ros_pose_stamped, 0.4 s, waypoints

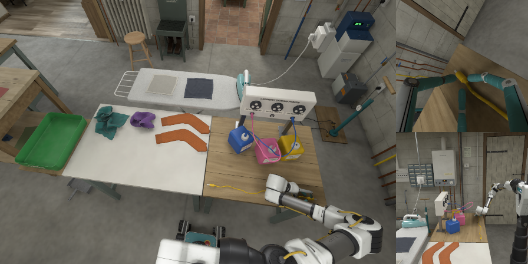R 393 -577 28, 0 -81 -59, 0 59 -81, 26, tips 0 -19 200, 17 10 200, -16 10 199. Base. Camera 46 0 1146, 52 8 -85, 15 -99 -1
pose: {position: {x: 0.3930, y: -0.5773, z: 0.0282}, orientation: {x: -0.001, y: 0.890, z: -0.455, w: 0.000}}
gripper: {position: 0.0255}
thumb: {thumb_x: 0.0000, thumb_y: -0.0193, thumb_z: 0.1996}
index: {index_x: 0.0167, index_y: 0.0096, index_z: 0.1996}
middle: {middle_x: -0.0164, middle_y: 0.0096, middle_z: 0.1992}
base: {forward: 0.0000, left: 0.0000, turn_left: 0.000}

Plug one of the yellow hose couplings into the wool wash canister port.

pose: {position: {x: 0.3930, y: -0.5867, z: 0.0083}, orientation: {x: -0.004, y: 0.891, z: -0.454, w: 0.002}}
gripper: {position: 0.0252}
thumb: {thumb_x: 0.0000, thumb_y: -0.0201, thumb_z: 0.1997}
index: {index_x: 0.0166, index_y: 0.0096, index_z: 0.1996}
middle: {middle_x: -0.0162, middle_y: 0.0094, middle_z: 0.1994}
base: {forward: -0.0002, left: 0.0002, turn_left: 0.000}
